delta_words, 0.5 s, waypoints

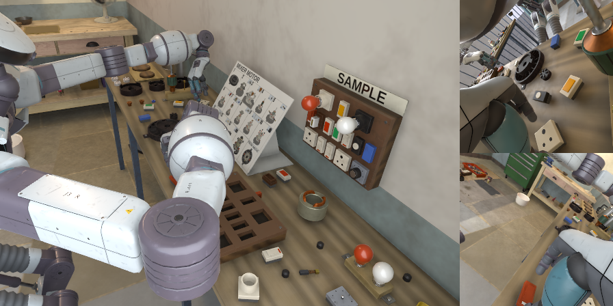R -151 622 867, -1 100 0, -58 -1 81, 35, tips 22 20 153, 22 96 154, 8 54 93. L -108 628 1473, 27 96 -10, 36 0 93, 35, tips 21 -19 153, 22 -96 155, 8 -54 93. Camera 686, 2 54 84, 100 -4 0

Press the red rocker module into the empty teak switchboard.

R right 1 down 3 open 1t500499500i500500500m500501500 L right 1 open 1t500500500i500500500m500500500
